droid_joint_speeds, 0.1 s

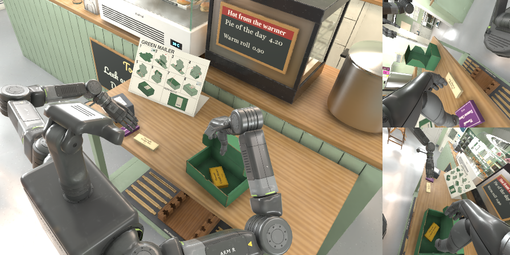R joints 84 27 -50 95 88 -90 -5, 465 -40 1133, 0 0 -100, 34 94 0, 62, tips 15 8 124, 21 85 125, 4 85 125, -13 85 122, -27 88 109. L joints 75 89 -90 92 135 -52 -115, 412 461 896, 44 3 -90, -8 100 -1, 79, tips 15 0 124, 21 -93 125, 4 -94 125, -13 -95 122, -28 -95 107. Torso joints 298. Base. Camera -113 -475 1896, 52 50 -70, 73 -69 5

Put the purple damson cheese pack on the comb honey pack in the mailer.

[0.00, 0.01, 0.00, 0.01, 0.00, 0.00, 0.00, 0.35, 0.000, 0.000, 0.000, 0.000, 0.000, 0.000, 0.000, 0.000, 0.000, 0.000, 0.000, 0.000, 0.000, 0.000, 0.000, -0.05, -0.10, 0.04, -0.45, 0.21, -0.41, -0.41, 0.18, 0.000, 0.000, 0.000, 0.000, 0.000, 0.000, 0.000, 0.000, 0.000, 0.000, 0.000, 0.000, 0.000, 0.000, 0.000, 0.000, 0.000, 0.000, 0.00]
